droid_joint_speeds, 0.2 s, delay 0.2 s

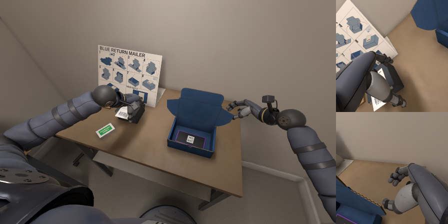R joints 34 37 -31 96 62 -52 43, 606 -131 136, 0 71 -71, 100 0 0, 39, tips 15 20 124, 23 74 125, 7 74 125, -10 40 66, -21 39 59. L joints 21 63 -27 123 44 -69 37, 490 297 118, 2 0 -100, -99 11 -2, 93, tips 15 7 124, 24 -101 126, 6 -100 125, -10 -40 66, -21 -39 59. Torso joints 725. Base. Head 17 49. Camera 125 23 614, 63 20 -75, 30 -96 0

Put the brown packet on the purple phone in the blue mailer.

[0.00, 0.00, 0.00, 0.00, 0.00, 0.00, 0.00, 0.59, 0.000, 0.000, 0.000, 0.000, 0.000, 0.000, 0.000, 0.000, 0.000, 0.000, 0.000, 0.000, 0.000, 0.000, 0.000, -0.03, 0.23, 0.13, -0.60, 0.52, 0.38, -0.58, 0.03, 0.000, 0.000, 0.000, 0.000, 0.000, 0.000, 0.000, 0.000, 0.000, 0.000, 0.000, 0.000, 0.000, 0.000, 0.000, 0.000, 0.000, 0.000, 0.00, 0.00, 0.00]
